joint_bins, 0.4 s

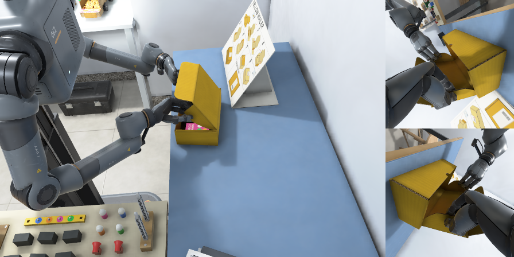R joints -10 23 -53 96 -103 -24 32, 426 34 135, 97 -14 -20, 15 99 1, 0, tips 18 39 121, 24 53 124, 6 51 123, -13 49 120. L joints -25 29 -10 93 -50 44 -21, 457 232 134, 97 -15 -19, 15 99 0, 0, tips 18 -31 123, 23 -44 123, 6 -45 123, -13 -48 121. Torso joints 820. Base. Camera 455 -792 932, -2 69 -72, 100 -5 -8

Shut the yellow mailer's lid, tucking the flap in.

143 135 111 110 96 98 162 0 129 128 128 128 128 128 128 128 128 128 128 128 128 110 133 110 138 149 91 0 128 128 128 128 128 128 128 128 128 128 131 126 128 128 128 128
